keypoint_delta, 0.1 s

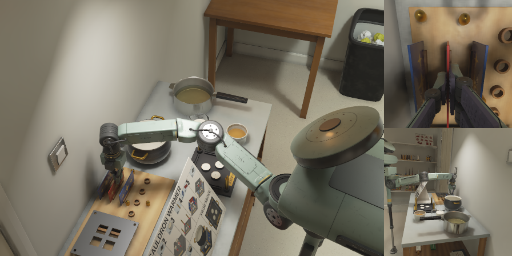R -306 1434 1110, -1 100 0, 95 1 -31, 2. Base. Camera 1506, 0 72 69, 100 1 0

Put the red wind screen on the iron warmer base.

R502476500503500499495500502 B500500500
